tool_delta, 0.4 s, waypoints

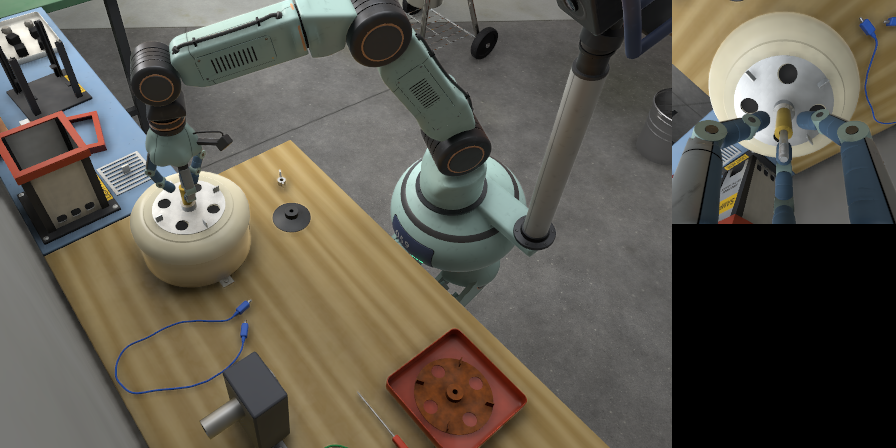R -254 774 719, 0 100 0, -51 0 -86, 33, tips 0 -25 147, 21 12 146, -21 12 146. Base. Camera 955, 3 77 64, 100 -4 0

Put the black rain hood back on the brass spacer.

R507489429499500500513t500494500i506504500m494504500 B500500500
